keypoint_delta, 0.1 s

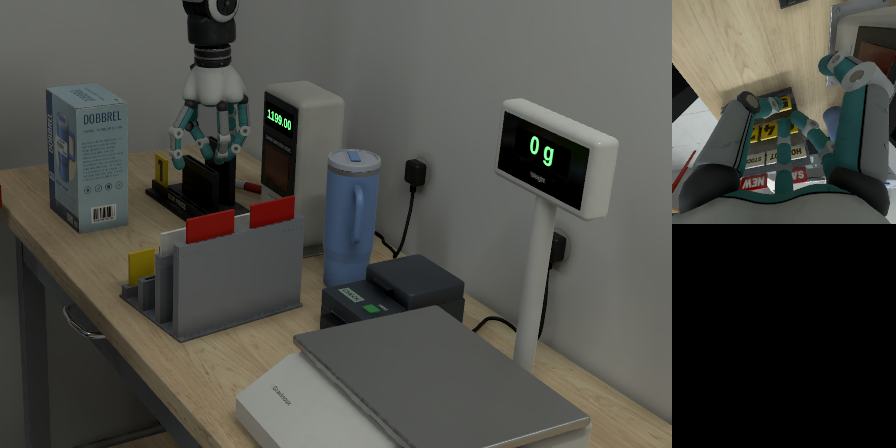R -160 606 1757, 6 100 -3, 84 -7 -53, 16, tips 0 -16 146, 67 -22 147, 9 13 146, -9 13 146, -67 -22 147. Camera 791, 2 38 93, 100 -6 0

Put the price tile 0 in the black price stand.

R526505456506500498491501493t500499500i500501500m500500500r500500500l500501500
